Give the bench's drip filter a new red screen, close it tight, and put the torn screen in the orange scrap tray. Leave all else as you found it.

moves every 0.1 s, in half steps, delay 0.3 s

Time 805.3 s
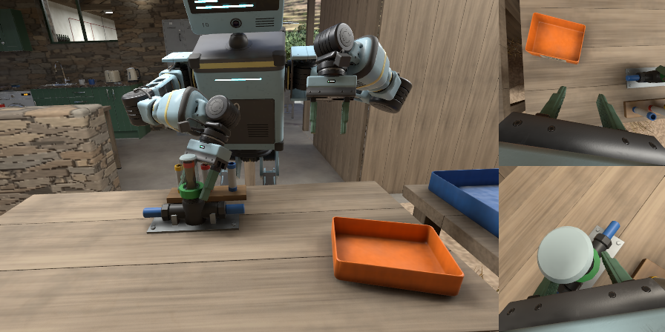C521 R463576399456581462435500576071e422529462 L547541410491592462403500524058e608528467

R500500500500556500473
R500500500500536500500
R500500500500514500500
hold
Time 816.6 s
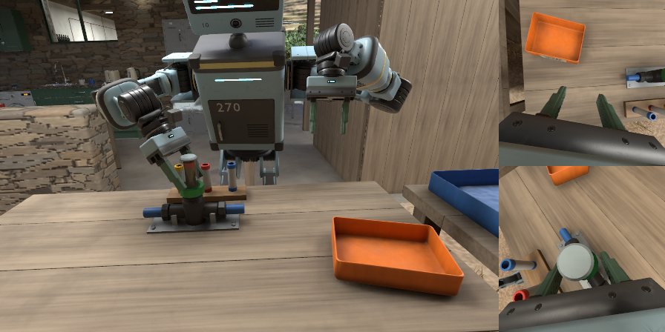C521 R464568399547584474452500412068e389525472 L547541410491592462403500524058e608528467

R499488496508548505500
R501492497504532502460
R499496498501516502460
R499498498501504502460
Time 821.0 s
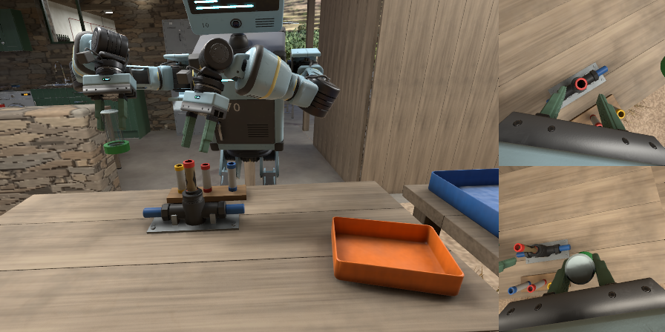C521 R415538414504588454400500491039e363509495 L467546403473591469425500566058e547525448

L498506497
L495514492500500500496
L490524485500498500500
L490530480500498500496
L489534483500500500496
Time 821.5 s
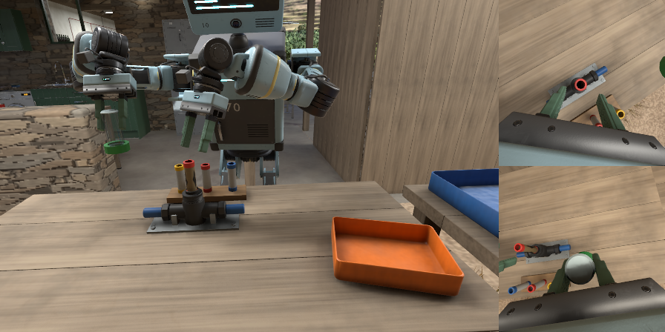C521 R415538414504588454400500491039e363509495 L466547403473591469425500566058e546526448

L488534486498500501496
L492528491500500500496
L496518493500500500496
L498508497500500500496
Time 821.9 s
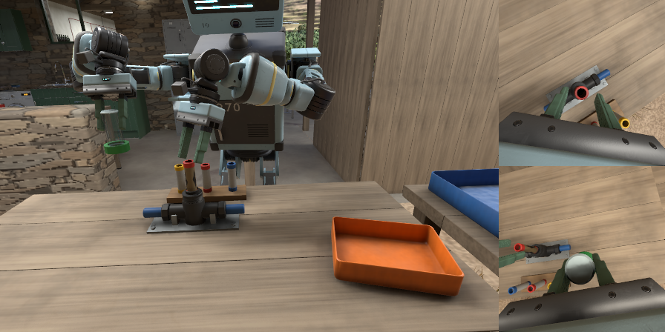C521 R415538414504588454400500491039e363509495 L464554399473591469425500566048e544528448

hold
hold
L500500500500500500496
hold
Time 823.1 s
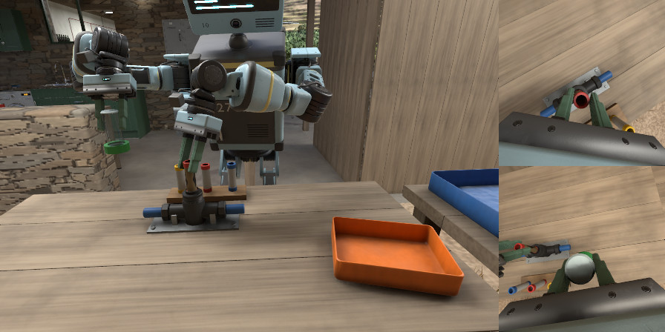C521 R415538414504588454400500491039e363509495 L463557398473591469425500566026e543529449

hold
hold
L500486500
L502472499
L507456496498498501500
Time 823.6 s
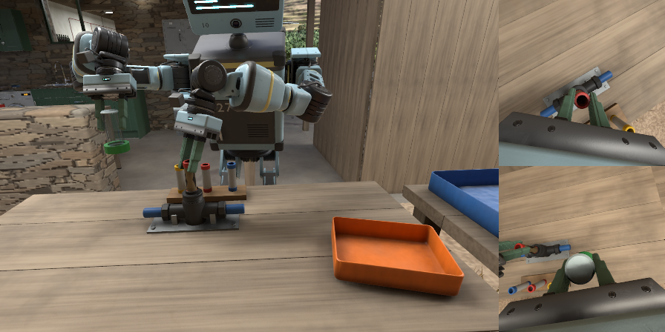C521 R415538414504588454400500491039e363509495 L463557398473591469425500566025e543529449

L516450492497492499500
L543462479494482499500
L569480467490474499500
L585492461488468500500
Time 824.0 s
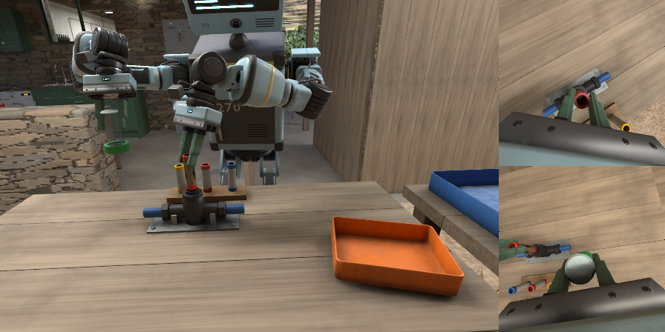C521 R415538414504588454400500491039e363509495 L464550397473591468424500565025e543525448

L585496461488466500500
L585498461487466499500
L585498461489468498500
L586500463490468499500
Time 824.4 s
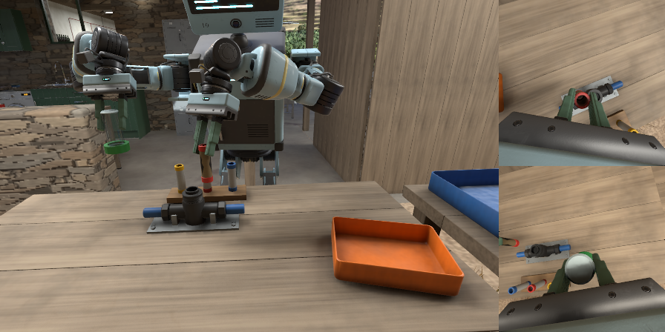C521 R415538414504588454400500491039e363509495 L479546390481588457412504547025e555524447

L587502462488466500500
L587506462487466499500
L586506463487468499500
L586510463487468499500
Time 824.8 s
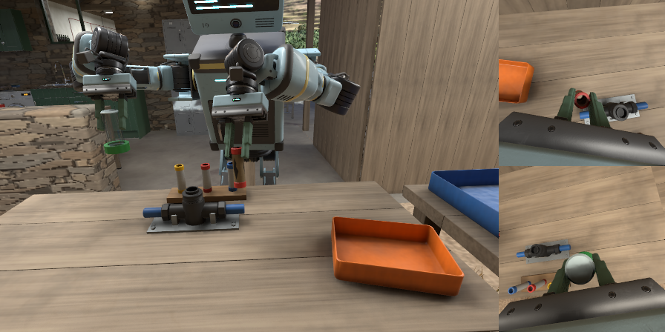C521 R415538414504588454400500491039e363509495 L498546381494584446403508523025e565525448

L586512463489466498500
L587516465489466498500
L587518465487468499500
L587520465487468499500
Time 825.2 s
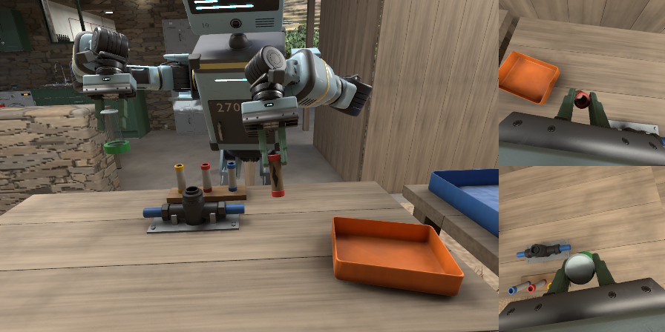C521 R415538414504588454400500491039e363509495 L519548372511578438401509493025e573527449

L587522465488466500500
L588526466488466500500
L586526468487466499500e512498504
L586524468487468499500e513484501
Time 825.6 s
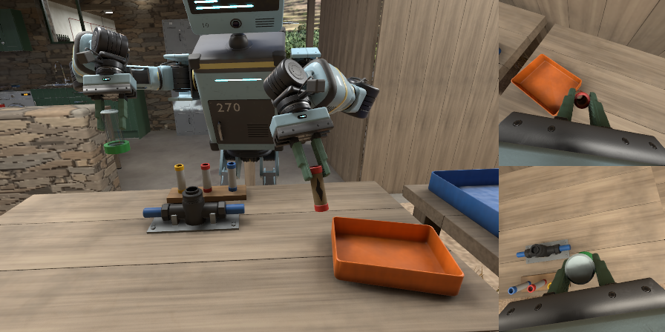C521 R415538414504588454400500491039e363509495 L539552364527572436406507468025e577529451

L586522468487468499500e506480498
L585526469489468498500e495486496
L572520472490472499500e490484495
Re499492503 L552514481493480500500e491486497
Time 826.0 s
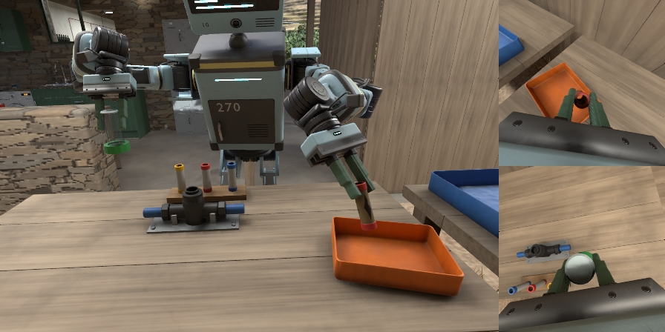C521 R415538414504588454400500491039e363509495 L555557357542567438415504447025e580527451

L531506489494488499500e491492497
L514504496497494499500
L506502498
hold
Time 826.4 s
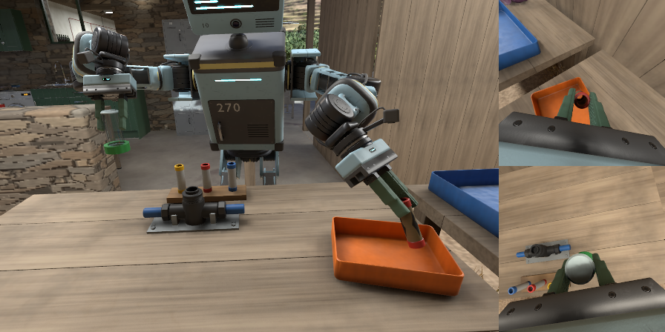C521 R415538414504588453400500491039e362508496 L570561352554562443427500431025e577525450

hold
hold
L497510502500498500500
L493524504500494500500
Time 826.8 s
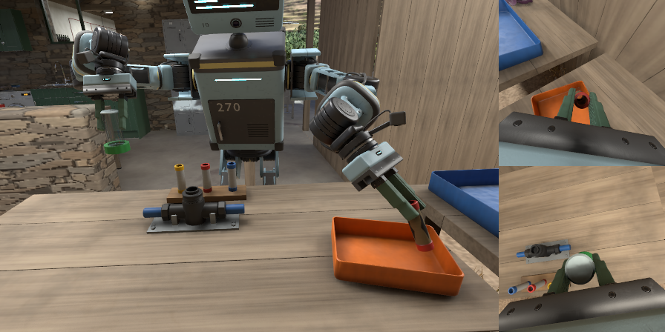C521 R415538414504588454400500491039e362508496 L571562352554562444428500431025e577525450

L491544504500492500500
L493556504500492500500e476514496
L495554503e482512498
L497540502e490512499
L489532509503500505500
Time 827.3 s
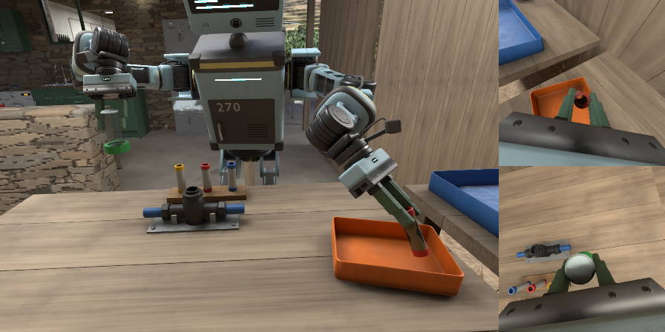C521 R415538414504588454400500491039e362508496 L569571352557562447431500427025e573528450

L482524516508500509500
L476524523514500515500
L476528525515500516500
L476530525516500518500
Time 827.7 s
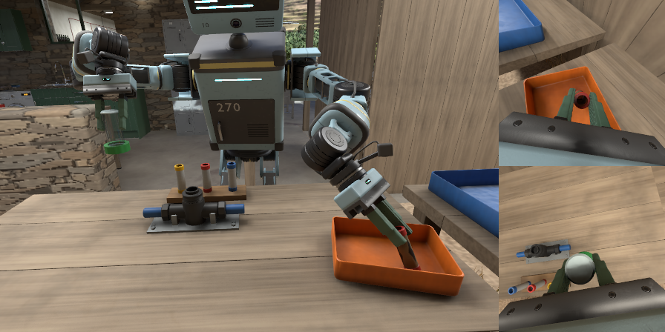C521 R415538414504588454400500491039e362508496 L567577354555565448432500427025e572530450

L475530524516500518500
L476532523516500518500
L479532519515500516500
L485532514514500515500
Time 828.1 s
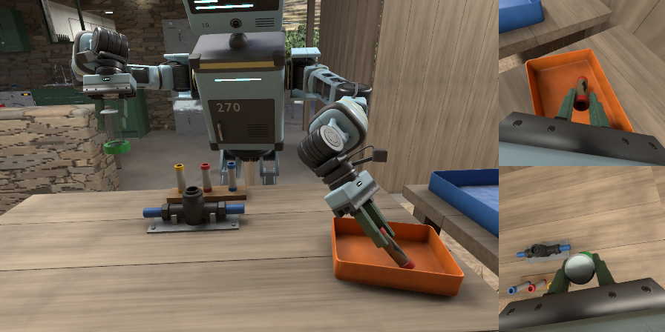C521 R415538414504588454400500491039e362508496 L561583360547577456432500427025e573531450

L488526510510500512514
L494514506507500507500
hold
hold
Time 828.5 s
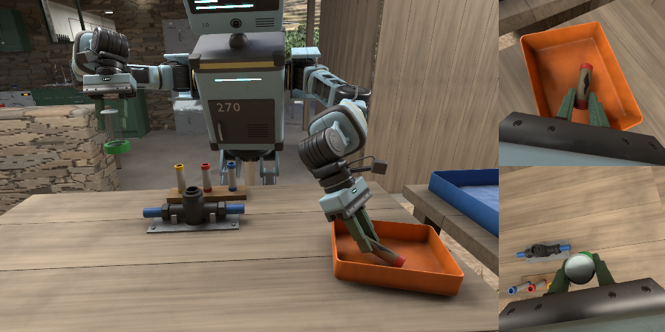C521 R415538414504588454400500491039e362508496 L558589363539585464432500427028e572533450

hold
hold
L500488500
L500470500
L502444499
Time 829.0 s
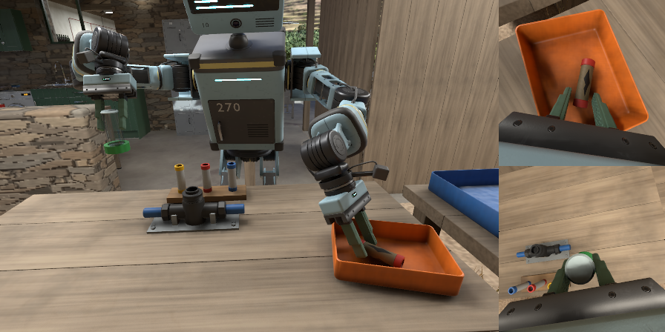C521 R415538414504588454400500491039e362508496 L558590363537586465432500427039e571533450

L499424498
L490410507500504500500
L479406516500512500503
L463422527502522499500
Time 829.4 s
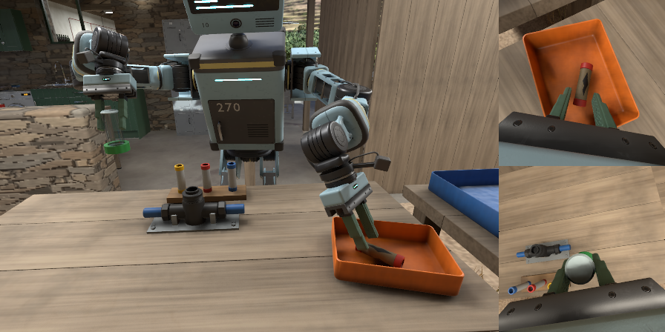C521 R415538414504588454400500491039e362508496 L558579363537586465432500427039e573528450

L449448538503530501500
L440472547503534501500
L438488548504534499500
L436498549504534499500
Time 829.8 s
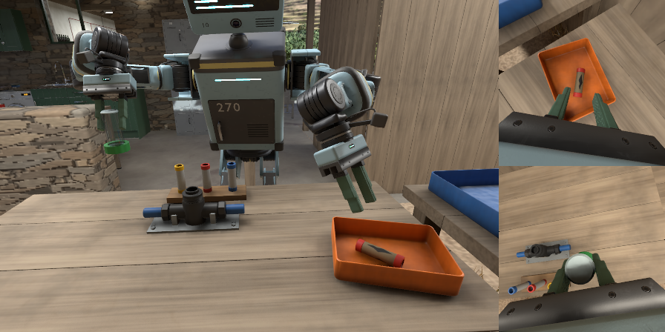C521 R415538414504588454400500491039e362508496 L551563368533586461423501436042e580521451

L436502549503536501503
L436502549504536502500
L438502548504536502504
L436502549503536501500
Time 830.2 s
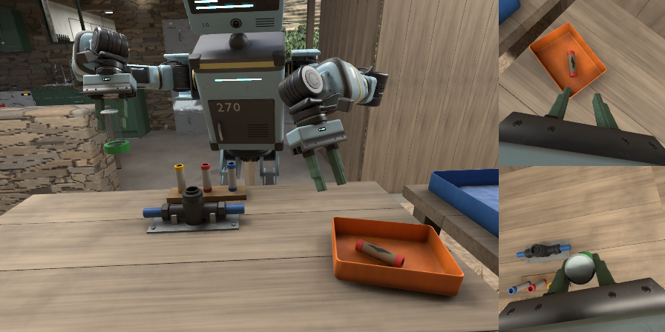C521 R415538414504588454400500491039e362508496 L538560379522587456409502459042e584522452

L436502552503536501500
L436502552503536501500
L437502550504534499503e493498497
L436500552504534499500e487494494
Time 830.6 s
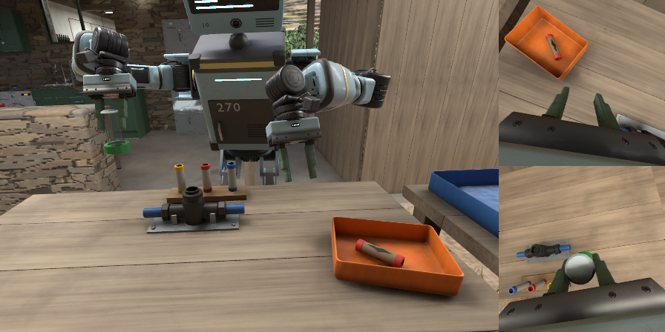C521 R415538414504588454400500491039e362508496 L524561390509588453401502485047e585523453

L437500550503536501500
L437502550503536501500
L436502552503536501503
L436500552503536501500
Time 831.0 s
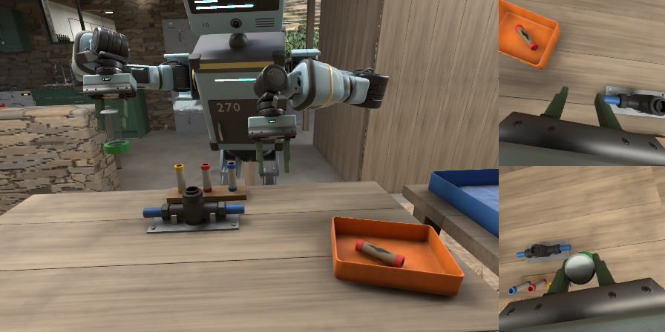C521 R415538414504588454400500491039e362508496 L508561402495589454401503516050e583523452

L438500552503534501500
L437500553503536501500
L437500553503536501500
L437500553503536501500
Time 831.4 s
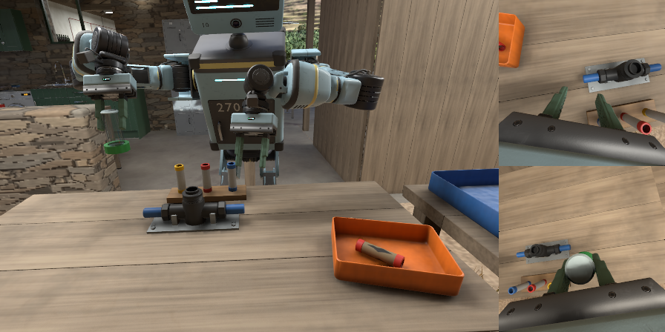C521 R415538414504588454400500491039e362508496 L496561413485590458408503539053e578524450

L438502555504536499504
L440502554504534499500e464496492
L444500549503532501500
L457500537501526502500
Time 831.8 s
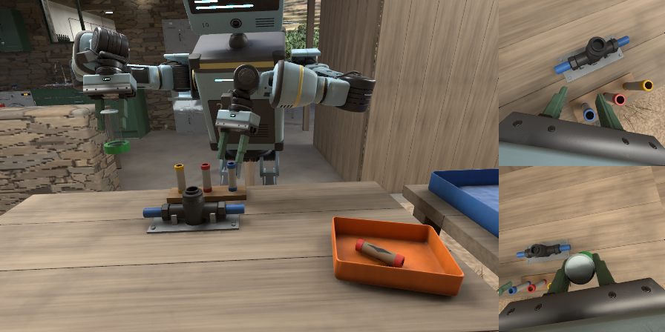C521 R415538414504588454400500491039e362508496 L482561425474590466422502563054e570525449

L474502522501516502500
L488500510
L494500506503502501500
L498500501
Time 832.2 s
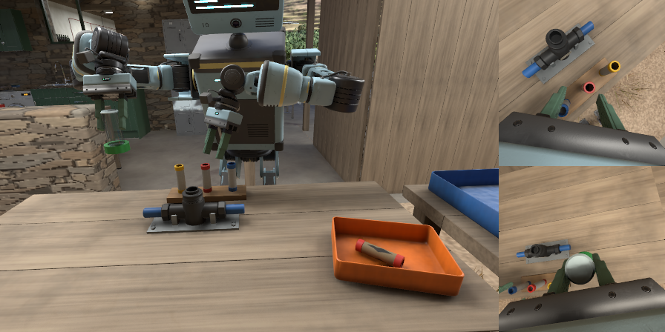C521 R415538414504588454400500491039e362508496 L471562434468591473438501578057e564524448

L500500500500500500500
hold
hold
L498506497
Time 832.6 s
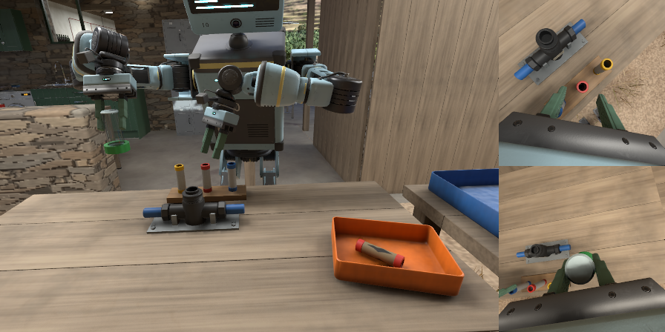C521 R415538414504588454400500491039e362508496 L470562435467591475439499579057e564524448

L494514494500500500496
L490526495500502500500
L486532493500502500495
L485534491
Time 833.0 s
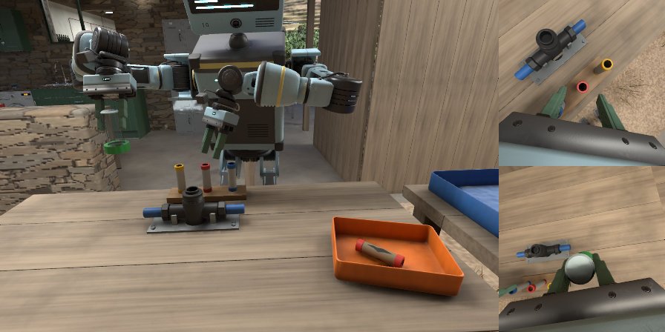C521 R415538414504588454400500491039e362508496 L469563434467591475439500579053e563525448

L486532493500500500494
L491526494
L495520496
L496510498
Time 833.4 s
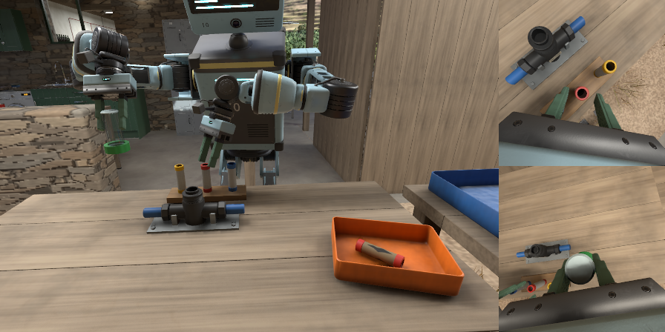C521 R415538414504588454400500491039e362508496 L467569433467591475440500580043e560529448

hold
hold
L500498500500500500495
hold
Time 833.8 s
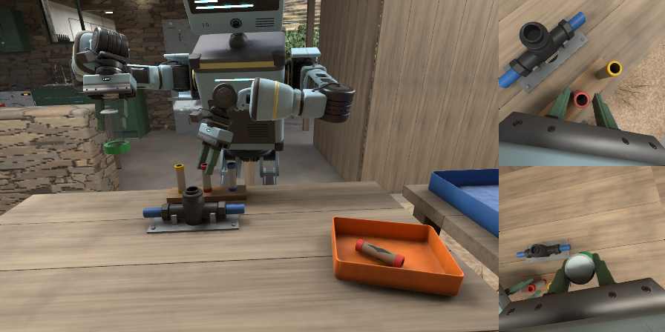C521 R415538414504588454400500491039e362508496 L465573432467591475440500580042e560531448

L500500500500500500495
hold
L500500500500500500495
hold
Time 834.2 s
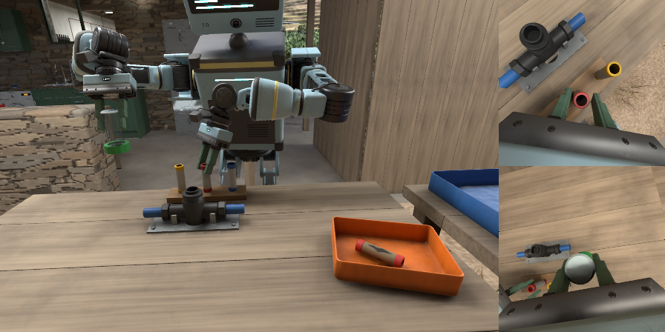C521 R415538414504588454400500491039e362508496 L465573432467591475440500580032e560530448

L500500500500500500495
hold
hold
L500500500500500500495
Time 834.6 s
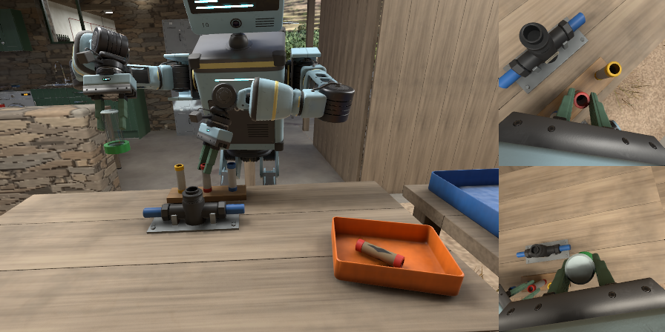C521 R415538414504588454400500491039e362508496 L465573432467591475440500580026e560530448

L500500500500500500495
L500500500500500500504
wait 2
L500492500
L500480500
L500466500
L500454500
L500440500
L501426497
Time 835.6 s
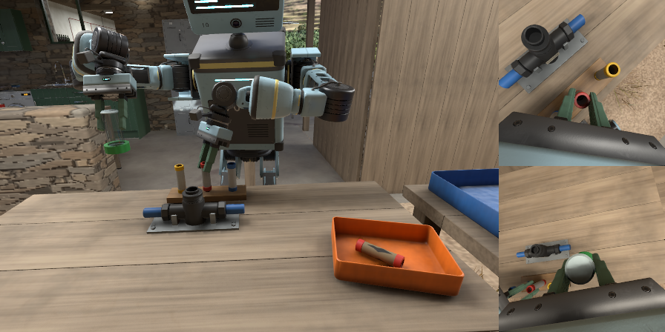C521 R415538414504588454400500491039e362508496 L465570432467591475440500580025e560528448

L500420486500496500500
L501420468500494500500
L504448440500488500500
L506480415500482500500
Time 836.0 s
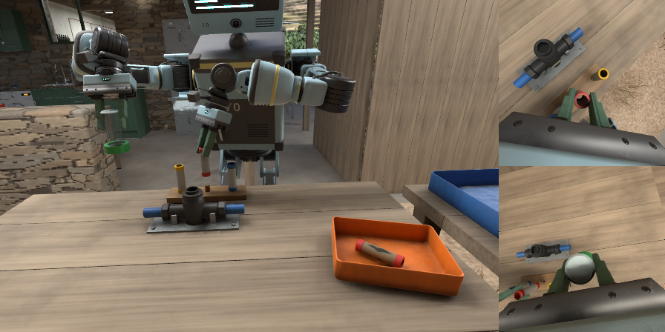C521 R415538414504588454400500491039e362508496 L466556432467591475439500580025e558520447

L506502407499482498500
L504508414497484499500
L504514433497486499500
L504518455498490501500
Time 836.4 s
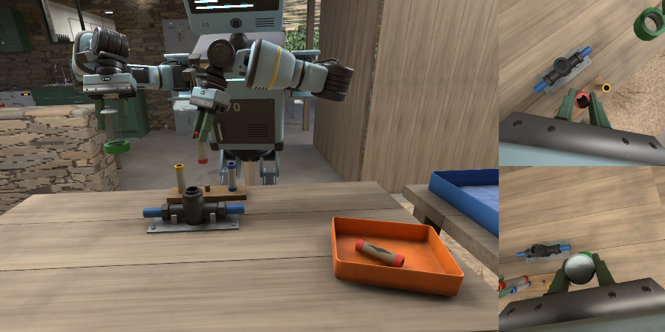C521 R415538414504588454400500491039e362508496 L466546417470591473432499573025e555516447

L502520475498494501500
L501516490
L499510498
hold
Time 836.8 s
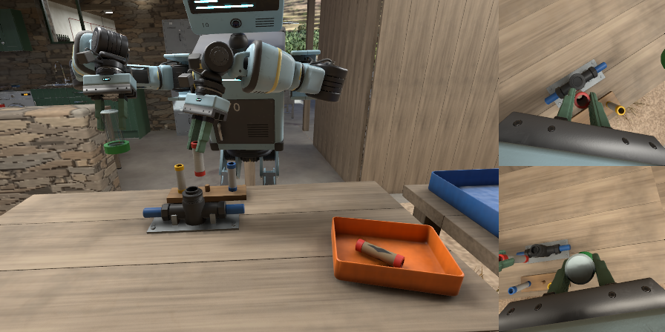C521 R415538414504588454400500491039e362508496 L467550404473591469425500566025e552517447

hold
L500502500
hold
hold
